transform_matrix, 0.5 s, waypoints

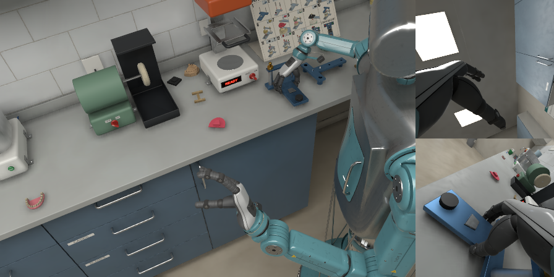R 278 -559 919, 0 0 -100, 90 45 0, 62, tips 15 8 125, 24 85 126, 7 85 125. L 498 217 1237, 97 -6 22, 23 9 -97, 96, tips 15 12 123, 21 -106 124, 4 -106 125. Base. Camera 328 694 1899, 19 -68 -71, -98 -13 -14
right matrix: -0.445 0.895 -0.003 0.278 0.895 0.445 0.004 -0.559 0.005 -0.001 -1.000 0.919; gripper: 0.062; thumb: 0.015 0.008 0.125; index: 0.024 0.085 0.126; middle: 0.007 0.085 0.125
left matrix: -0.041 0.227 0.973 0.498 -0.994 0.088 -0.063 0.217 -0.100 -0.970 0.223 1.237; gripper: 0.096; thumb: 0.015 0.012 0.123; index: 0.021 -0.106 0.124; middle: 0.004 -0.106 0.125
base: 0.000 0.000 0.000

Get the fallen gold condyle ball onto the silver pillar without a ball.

right matrix: -0.458 0.889 -0.005 0.275 0.889 0.458 0.004 -0.563 0.006 -0.003 -1.000 0.919; gripper: 0.065; thumb: 0.015 0.006 0.125; index: 0.024 0.087 0.126; middle: 0.007 0.086 0.125
left matrix: -0.041 0.228 0.973 0.498 -0.994 0.088 -0.062 0.217 -0.100 -0.970 0.223 1.237
